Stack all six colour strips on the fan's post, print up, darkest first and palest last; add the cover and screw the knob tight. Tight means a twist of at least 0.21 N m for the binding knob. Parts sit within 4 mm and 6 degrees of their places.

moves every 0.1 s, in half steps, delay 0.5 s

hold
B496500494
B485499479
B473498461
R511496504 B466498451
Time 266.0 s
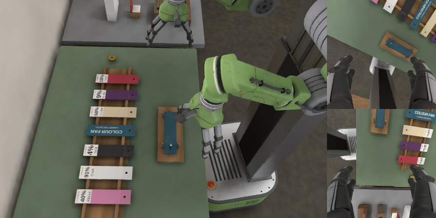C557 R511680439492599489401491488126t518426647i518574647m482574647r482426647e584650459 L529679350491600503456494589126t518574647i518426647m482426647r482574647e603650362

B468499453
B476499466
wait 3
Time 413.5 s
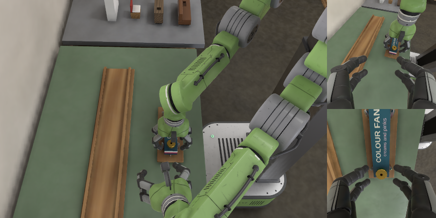C557 R513715358500600500599500510054t519465647i518535647m482535647r482464647e561646419 L504682317482570569597500525067t518542647i518459647m482458647r482542646e567634331

R502500502498432500500t500502500i500497500m500497500r500504500
R504500503498472500500t500509497i500488496m500487496r500513496
Rt500516493i500479490m500478490r500522490
R502498502t500496502i500506503m500506503r500494503
Ri500514506m500514505r500486505
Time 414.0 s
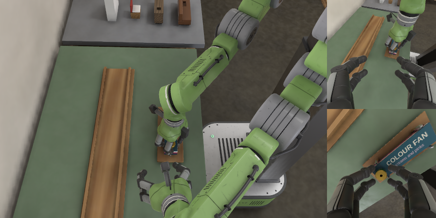C557 R513716358500600501547499588020t519481645i518517644m482517644r482482644e561648419 L504682317482570569597500525067t518542647i518459647m482458647r482542646e567634331

Rt500494504i500509506m500506505r500494505
R502502502500496500500t500502501i500500502m500499502r500501502
R502502502500494500500
Rt500505500i500495500m500494500r500506500
R502498500500498502500t500505500i500495500m500494500r500506500
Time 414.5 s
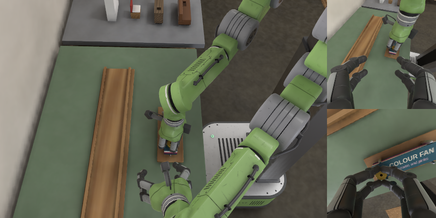C557 R513716358500600500536500593004t519488644i518508643m482509644r482491643e561649419 L504682317482570569597500525067t518542647i518459647m482458647r482542646e567634331

Rt500505500i500495500m500494499r500501499
R502498502500504500500t500505500i500495500m500499499r500500499
R502498502500518500500t500505500i500500499
R502498502500536500500t499502499i500496498m500495498r500505499
R502498502500568500500t499505497i500490496m500488496r500511496
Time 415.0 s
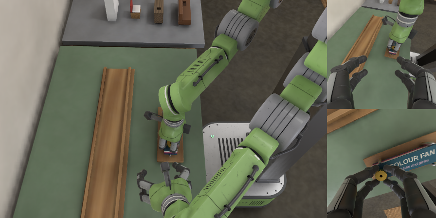C557 R513717358500600500534500594007t519488646i518512647m482511647r482488647e561649419 L504682317482570569597500525067t518542647i518459647m482458647r482542646e567634331

R502498502500594500500t500509495i500484493m500482492r500517493
R502498502500606500500t500511494i500484492m500483491r500516492
R504498503500608500500m500484492
R502498502500608502500r500515493e498494498
R502496502500608502500
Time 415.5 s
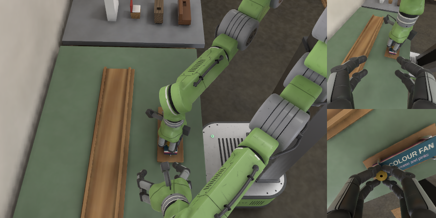C557 R513717358500600500550500587000t519493647i518508646m482508646r482491646e561648419 L504682317482570569597500525067t518542647i518459647m482458647r482542646e567634331

R502496502500610500500
R502496502498608500500
R502498502498608500500i500486493
R504498503500608500500
R504498503500610500500
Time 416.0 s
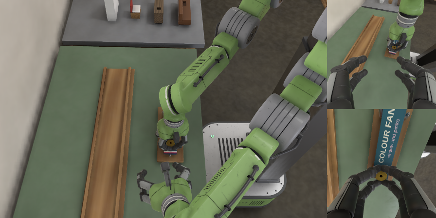C557 R513717358500600500599500511000t519494646i518505645m482505646r482493646e561646419 L504682317482570569597500525067t518542647i518459647m482458647r482542646e568634331

R502496502500608500500
R502496502500608500500
R502498502500608500500
R502498502500608500500e496490497
R502496502498608500500
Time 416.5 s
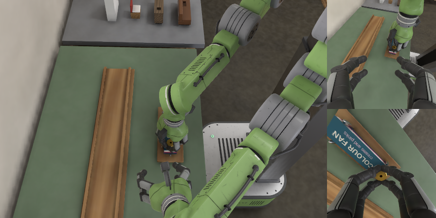C557 R513717358500600500558500419000t519494646i518505645m482505646r482493646e561643418 L504682317482570569597500525067t518542647i518459647m482458647r482542646e568634331

R502496502498610500500e498492498
R504496503500610500500e498498498
R504498503500608500500
R504498503500608500500e498498498
R502498502500608500500
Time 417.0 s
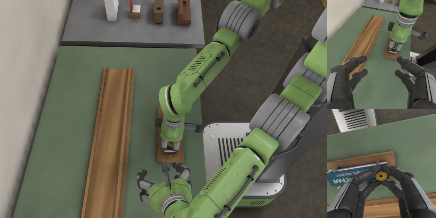C557 R513717358500600500467500406000t519494646i518505645m482505646r482493646e560640418 L504682317482570569597500525067t518542647i518459647m482458647r482542646e568634331

R502498502500600500500
R502496502500562502500
hold
Rt499508497i500488495m500486494r500512495
Rt499506497i500491496m500489495r500510495
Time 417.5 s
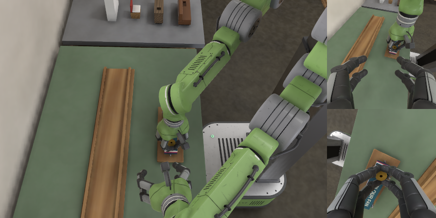C557 R513717358500600500403500474000t519494646i518505645m482505646r482493646e560639418 L504682317482570569597500525067t518542647i518459647m482458647r482542646e568635331

Rm500489495r500510495
Rt499502498i500497498m500495497r500504497
Rt499494500i500506500m500505500r500495500
Rt499490501i500512501m500512501r500490501
Rt500490501i500513502m500512501r500489501
Rt500493501i500510501m500510500r500491501
Rt500498500i500504500m500504500r500497500
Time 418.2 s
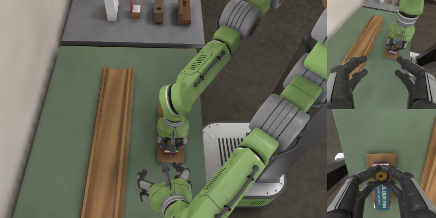C557 R513717358500600500400500501000t519493646i518505646m482506646r482493646e560638418 L504682317482570569597500525067t518542647i518459647m482458647r482542646e568635331

Ri500501500m500501500
R502498502500498500500
R502496502500490500500i500499500m500499500
R504492503500474500500
R504492503500440500500
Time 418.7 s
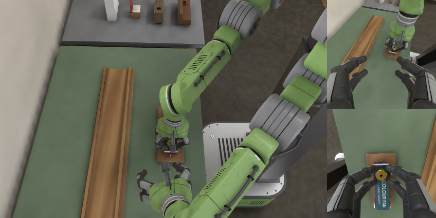C557 R513716358500600500400500501021t518482647i518518647m482518646r482481647e560638418 L504682317482570569597500525067t518542647i518459647m482458647r482542646e568635331

R502496500500410500500
R502500502500394500500
R502498502500392500500
R504500503500392498500
R502498502500390500500
R502498502500390500500
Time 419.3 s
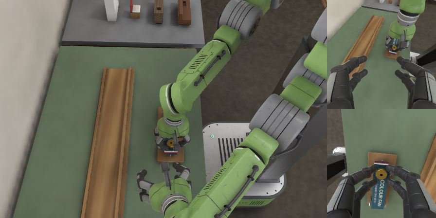C557 R513716358500600500404500471020t518482647i518518647m482518647r482481647e561639418 L504682317482570569597500525067t518542647i518459647m482458647r482542646e567635331

R502498502500390500500
R502498500500392500500
R502498502500392500500
R502498502500390500500
R502498502500390500500
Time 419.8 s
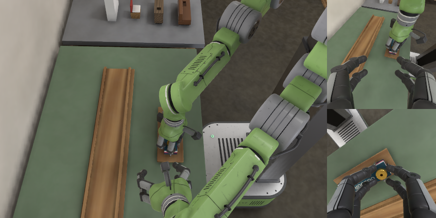C557 R513716358500600500460500408020t518482647i518518647m482518647r482481647e561641418 L504682317482570569597500525067t518542647i518459647m482458647r482542646e567635331

R504498503500392500500
R504498503500392500500
R502498502500392500500
R502498502500390500500
R502498502500390502500
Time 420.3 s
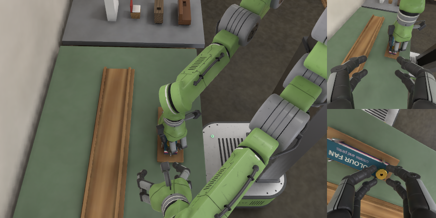C557 R513716358500600500553500415020t518482647i518518647m482518647r482481647e561644419 L504682317482570569597500525067t518542647i518459647m482458647r482542646e567635331

R502498502500392502500
R502500502500392500500
R502498500500390500500
R504498503500390500500
R504498503500402500500
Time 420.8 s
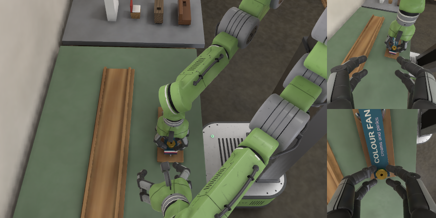C557 R513716358500600500600500506020t518482647i518518647m482518647r482481647e561647419 L504682317482570569597500525067t518542647i518459647m482458647r482542646e568635331

R502498502500440500500
R502498502500478500500
hold
hold
R500502502500496500500t500503500i500497500m500497500r500503500
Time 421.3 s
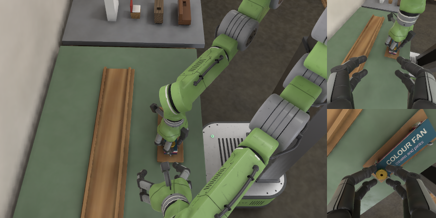C557 R513716358500600500560500580020t518482647i518518647m482518647r482481647e561649419 L504682317482570569597500525067t518542647i518459647m482458647r482542646e568635331

R500504502500494500500t500505500i500495500m500495500r500505500
R502504502t500505500i500495500m500495500
R502500502498498502500t500505500i500495500m500495500r500505500
Rt500505500i500495500m500495500r500505500
R502498502500502500500t500505500i500495500m500495500r500505500
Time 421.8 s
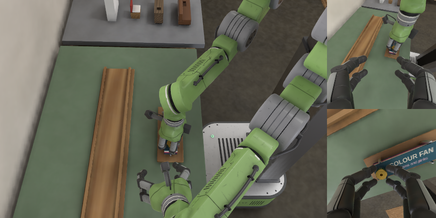C557 R513716358500600500536500593020t518482647i518518647m482518647r482482647e561650419 L504682317482570569597500525067t518542647i518459647m482458647r482542646e567635331

R502498502500516500500t500505500i500495500m500500499r500505500
R502498502500534500500t500505500i500495500m500501500r500501500
R502500502500564500500t500502499i500497498m500495498r500504498
R502498502500592500500t500505497i500492496m500488496r500509496
R504498503500606500500t500509495i500487493m500483493r500514493
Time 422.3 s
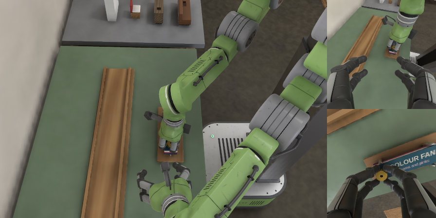C557 R513717358500600500533500594005t518490647i518511647m482512647r482488647e561650419 L504682317482570569597500525067t518542647i518459647m482458647r482542646e567635331

R504498503500608500500t500510494i500485492m500483492r500515492
R504498503500608500500t500510495i500486493r500514493
R502498502500608500500i500486493
R502496502500608500500r500513494
R502496502500608500500
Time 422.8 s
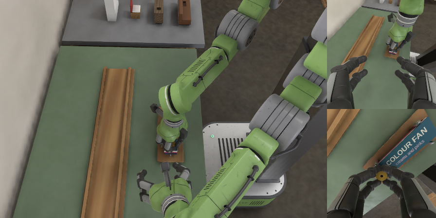C557 R513717358500600500576500565000t519493646i518506646m482509646r482492646e561649419 L504682317482570569597500525067t518542647i518459647m482458647r482542646e567635331

R502496500500610502500
R502498500500608502500
R502498502498608500500
R502496502498608500500
R502496502500608500500
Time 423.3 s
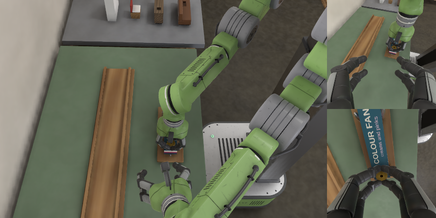C557 R513717358500600500597500475000t519494646i518505645m482506645r482494645e561646419 L504682317482570569597500525067t518542647i518459647m482458647r482542646e568635331

R504498503500608500500
R502498502500608500500e498490498
R502498502500610500500
R502496502500610500500
R502496502500610500500e500500500 Le498498498
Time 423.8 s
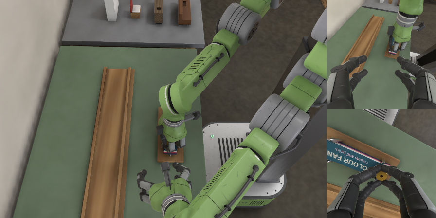C557 R513717358500600500535500406000t519494646i518505645m482506645r482494645e561643418 L504682317482570569597500525067t518542647i518459647m482458647r482542646e568635331

R502496502500608500500
R502498502500608502500
R502496502500608502500
R504498503498602500500
R502496502498566500500
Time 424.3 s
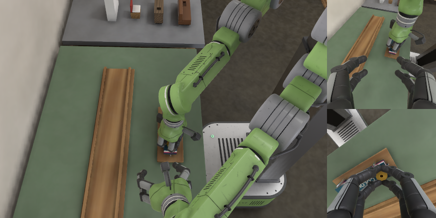C557 R513717358500600500442501418000t519494646i518505645m482506645r482495645e560639418 L504682317482570569597500525067t518542647i518459647m482458647r482542646e568635331

R504498503500526500500
Rt499508496i500489495m500488495r500511495
Rt499507497i500491496m500490496r500508496
R502496502t500506497m500491496
Rt500502499i500496498m500495498r500503499
